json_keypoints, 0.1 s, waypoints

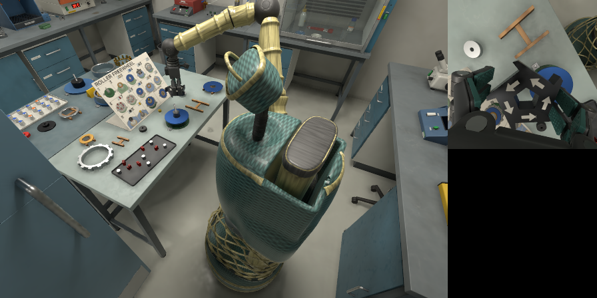R 675 -208 160, 1 -1 -100, -71 71 -1, 102. Base. Camera -163 536 837, 38 -56 -74, -82 -57 2
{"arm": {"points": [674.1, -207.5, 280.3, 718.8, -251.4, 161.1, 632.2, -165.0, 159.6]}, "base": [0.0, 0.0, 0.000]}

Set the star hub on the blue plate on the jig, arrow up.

{"arm": {"points": [656.0, -182.9, 286.4, 694.5, -223.1, 166.6, 619.3, -142.0, 166.3]}}
